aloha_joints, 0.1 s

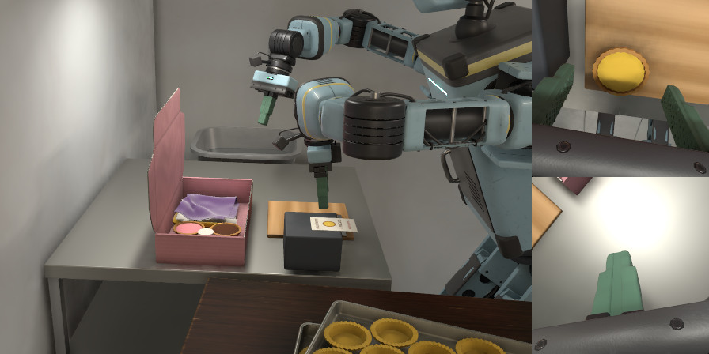R joints 132 49 -105 104 101 -61 -2, 546 -186 174, 25 34 -91, 82 -57 1, 0. L joints 116 31 -97 113 98 -86 77, 402 104 87, -14 1 -99, -7 -100 0, 83. Torso joints 432. Base. Camera 509 1333 580, 2 -94 -35, -100 -3 3
[2.030, 0.545, -1.691, 1.967, 1.706, -1.501, 1.336, 0.75, 2.296, 0.857, -1.839, 1.819, 1.764, -1.056, -0.037, 0.00, 0.432, 0.000, 0.000, 0.000]

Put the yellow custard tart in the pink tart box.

[2.016, 0.544, -1.700, 2.003, 1.683, -1.494, 1.313, 0.75, 2.296, 0.857, -1.839, 1.819, 1.764, -1.056, -0.037, 0.00, 0.432, 0.000, 0.000, 0.000]
